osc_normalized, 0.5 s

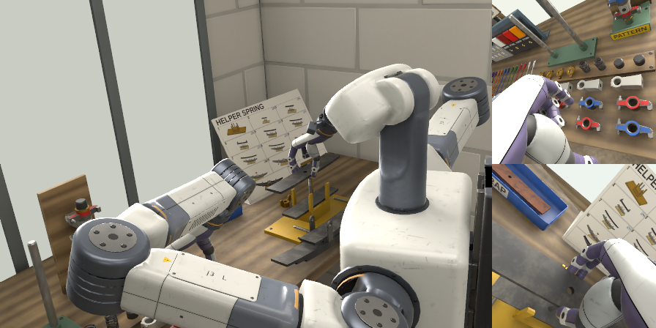R 391 -610 962, 2 2 -100, 94 -33 1, 44, tips 14 19 124, 24 77 125, 6 77 125, -10 43 56, -22 42 51. L 451 -2 1001, -1 0 -100, -97 -25 1, 52, tips 15 -1 124, 15 -92 125, 6 -43 74, -10 -40 66, -21 -39 60. Base. Camera -39 787 1598, 37 -85 -38, -93 -37 -9

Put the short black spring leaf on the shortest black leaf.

[-0.039, -0.089, -0.060, 0.004, -0.001, -0.006, 0.40, 0.000, 0.000, 0.000, 0.000, 0.000, 0.000, 0.000, 0.000, 0.000, 0.000, 0.000, 0.000, 0.000, 0.000, 0.000, 0.000, 0.000, 0.000, 0.000, 0.000, 0.000, -0.08, 0.000, 0.000, 0.000, 0.000, 0.000, 0.000, 0.000, 0.000, 0.000, 0.000, 0.000, 0.000, 0.000, 0.000, 0.000, 0.000, 0.000, 0.000]
